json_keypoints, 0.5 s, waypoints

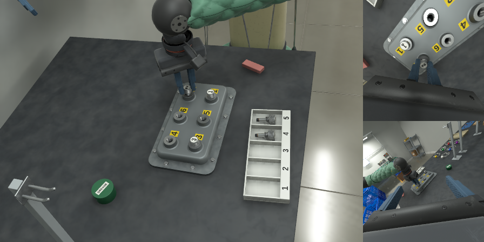R 814 -272 285, 47 84 -27, 80 -54 -27, 110. L 845 58 68, 0 0 -100, 61 -79 0, 19. Camera 1469 387 718, -58 -34 -74, -35 92 -15
{"right": {"points": [756.9, -372.5, 317.6, 761.8, -236.9, 302.8, 865.8, -306.8, 268.0]}, "left": {"points": [844.8, 58.3, 188.3, 857.1, 42.8, 68.3, 833.3, 73.7, 68.2]}}

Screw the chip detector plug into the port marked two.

{"right": {"points": [756.6, -372.3, 317.8, 761.7, -236.8, 302.8, 865.6, -306.8, 268.3]}, "left": {"points": [846.1, 58.6, 188.7, 848.4, 48.7, 68.7, 844.0, 68.2, 68.7]}}
